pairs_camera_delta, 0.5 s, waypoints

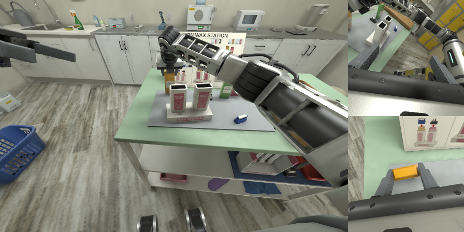R -23 -217 587, -4 14 99, 100 -6 5, 51. L -245 -121 233, 94 16 30, 21 42 -88, 110. Camera 405, 0 -70 -72

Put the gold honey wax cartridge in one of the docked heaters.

R: position x=+10 y=-41 z=-85 rotation rx=+0.2 ry=-0.6 rz=-0.1 grip=-11 | L: position x=+0 y=+0 z=-1 rotation rx=+0.0 ry=+0.1 rz=+0.1
